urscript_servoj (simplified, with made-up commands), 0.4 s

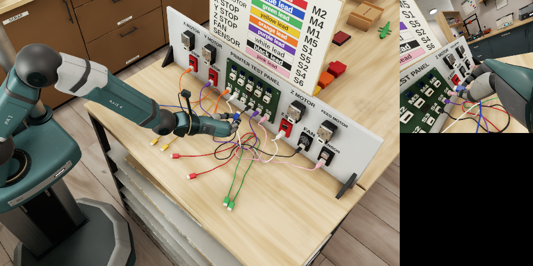R joints -54 34 106 -31 75, 441 589 155, -6 91 -40, 100 6 0, 4, tips 15 32 125, 16 58 126, 7 44 65. Torso joints 610. Base. Camera 885 0 1009, -44 43 -78, 71 71 -1
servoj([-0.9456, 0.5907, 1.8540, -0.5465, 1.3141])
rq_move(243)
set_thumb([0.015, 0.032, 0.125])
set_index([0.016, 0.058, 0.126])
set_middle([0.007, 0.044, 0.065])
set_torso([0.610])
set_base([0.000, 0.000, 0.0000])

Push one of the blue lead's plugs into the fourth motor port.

rq_move(255)
set_thumb([0.015, 0.039, 0.123])
set_index([0.017, 0.051, 0.124])
set_middle([0.006, 0.044, 0.066])
set_base([-0.074, 0.000, -0.0094])
